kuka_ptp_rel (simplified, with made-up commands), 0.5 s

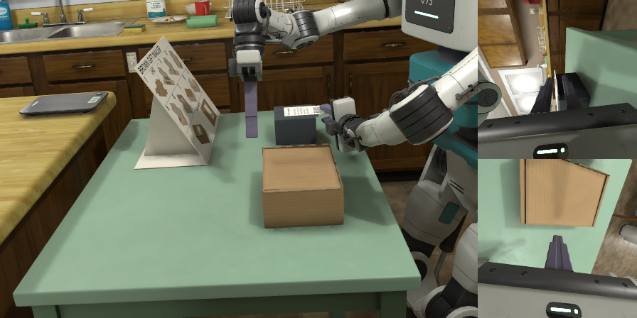R joints 76 10 -61 72 -107 88 -110, 566 35 146, 13 36 -93, 24 89 38, 0. L joints 66 16 -115 100 77 19 79, 305 -219 74, -2 -99 -10, -9 10 -99, 24. Torso joints 337. Base. Camera 803 1156 557, -16 -91 -38, -97 21 -8

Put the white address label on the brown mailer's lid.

R: PTP_REL {A1 0.00, A2 0.02, A3 0.03, A4 -0.06, A5 0.03, A6 -0.01, A7 -0.07}
L: PTP_REL {A1 0.05, A2 -0.06, A3 -0.03, A4 -0.05, A5 0.03, A6 0.01, A7 0.06}
L: GRIP(0.0)
